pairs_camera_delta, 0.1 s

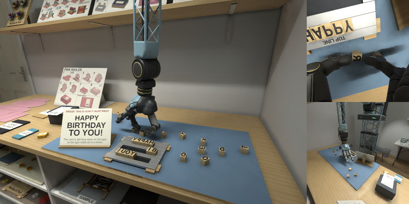R -49 129 697, -8 92 39, -79 -30 53, 26, tips 0 -26 157, 30 125 156, 0 24 160, -30 120 161. Camera 374, -3 -95 -31

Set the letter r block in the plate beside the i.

position x=+0 y=+3 z=+1 rotation rx=+0.2 ry=+0.1 rz=-0.1 grip=-8 thumb thumb_x=+0 thumb_y=+5 thumb_z=+0 index index_x=+0 index_y=+0 index_z=+0 middle middle_x=+0 middle_y=-5 middle_z=+0 ring ring_x=+0 ring_y=+4 ring_z=-4
